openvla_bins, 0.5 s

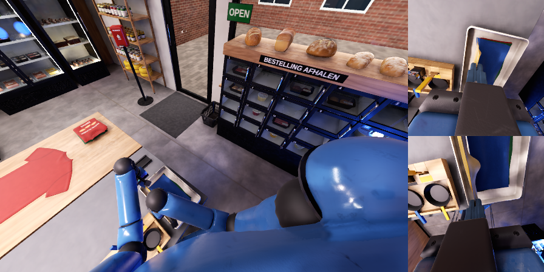R -174 360 668, -2 59 80, 62 -62 47, 2. L -330 265 747, 2 62 79, 62 -63 48, 2. Base. Camera 903, 0 -64 -77

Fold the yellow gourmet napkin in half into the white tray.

134 133 148 107 122 132 0 133 133 148 113 119 137 0 128 128 128
